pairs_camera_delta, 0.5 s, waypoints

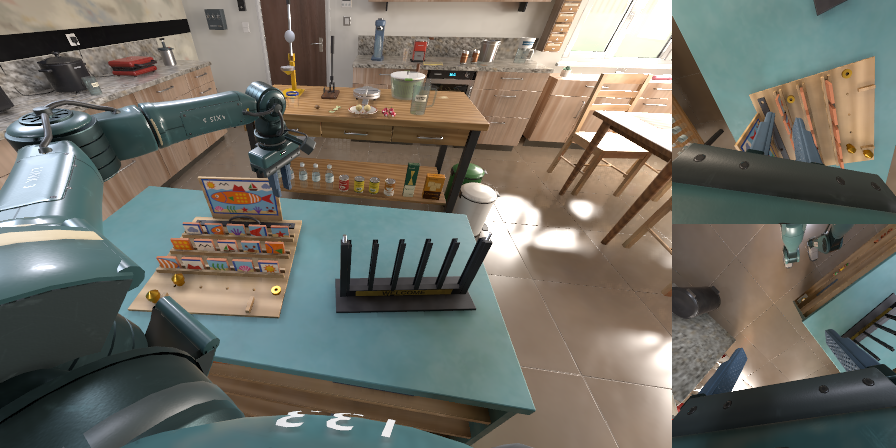R 362 110 118, 0 76 64, -83 -36 43, 110. L -134 -89 657, 1 70 72, -56 60 -57, 27. Base. Head 34 40. Camera 578, 0 -76 -64

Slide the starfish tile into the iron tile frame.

R: position x=+0 y=+0 z=+0 | L: position x=-33 y=+71 z=+120 rotation rx=-5.5 ry=-22.5 rz=-20.7 | base forward=+0 left=+0 turn_left=+0.0 | head pan=-0.1 tilt=+0.0
